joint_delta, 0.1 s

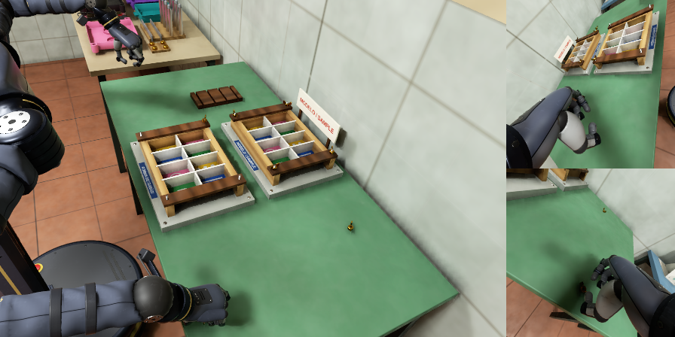R joints 98 134 -113 114 87 -41 -14, 247 -582 28, 0 0 -100, 99 -13 0, 13, tips 17 27 107, 17 67 108, 6 44 74, -10 40 66, -21 39 60. L joints 81 77 -74 117 102 -62 -18, 460 270 172, 0 0 -100, -57 82 -1, 12, tips 17 -28 107, 17 -67 108, 7 -44 74, -10 -40 66, -21 -39 60. Torso joints 655. Base. Camera 68 -884 801, 48 55 -68, 80 -60 9

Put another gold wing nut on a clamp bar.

R513493452484484536489499t500500500i499500500m500500500r500500500l500500500 L499500499500500502499499t500499500i500500500m500500500r500500500l500500500 T501 B500500500
